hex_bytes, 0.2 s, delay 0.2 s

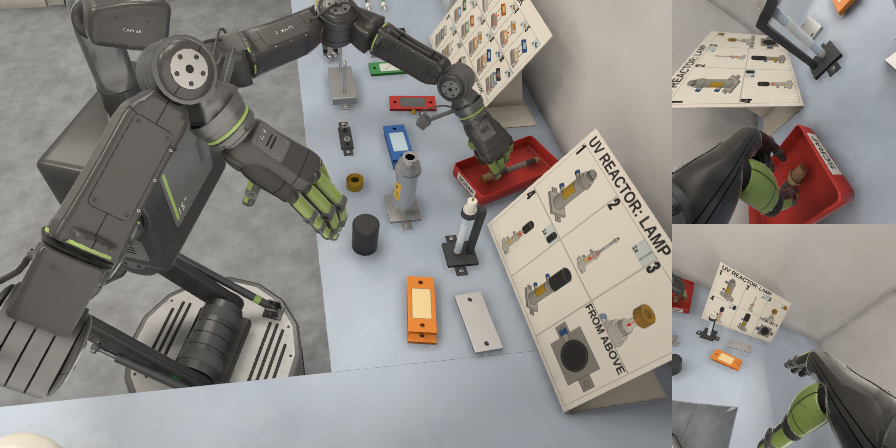R -55 521 441, 0 100 0, 97 0 -25, 96, tips 15 -12 123, 21 106 124, 4 106 125, -13 107 122, -28 104 102. L 351 888 869, 33 93 15, -44 1 90, 23, tips 15 -20 124, 15 -73 125, 7 -43 74, -10 -40 64, -22 -39 59. Base. Camera 937, 0 78 62, 100 0 0

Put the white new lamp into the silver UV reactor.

8008008008008008000008008008008008008008008008008008008008008008008FA6B85D67CE8ED73EC1F800800800800800800800800800800800800800800800800800800
